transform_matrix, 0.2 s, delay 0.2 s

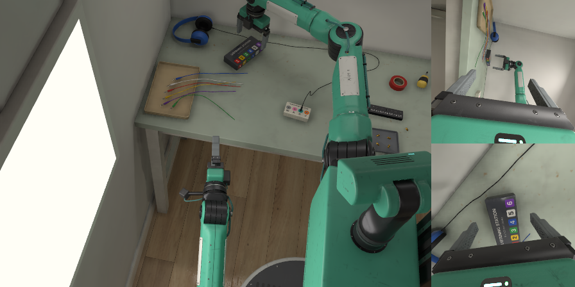R 401 -873 73, 0 0 -100, -84 54 0, 110. L 436 -318 117, 18 -98 0, 1 0 100, 110. Camera 346 428 1314, 7 -54 -84, -98 -19 4
right matrix: -0.535 -0.845 0.000 0.401 -0.845 0.535 -0.002 -0.873 0.001 -0.001 -1.000 0.073; gripper: 0.110
left matrix: 0.983 0.011 0.184 0.436 0.184 0.004 -0.983 -0.318 -0.011 1.000 0.002 0.117; gripper: 0.110

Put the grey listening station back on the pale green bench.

right matrix: -0.535 -0.845 0.000 0.417 -0.845 0.535 0.000 -0.828 0.000 0.000 -1.000 0.145
left matrix: 0.983 0.011 0.184 0.436 0.184 0.004 -0.983 -0.318 -0.012 1.000 0.002 0.117
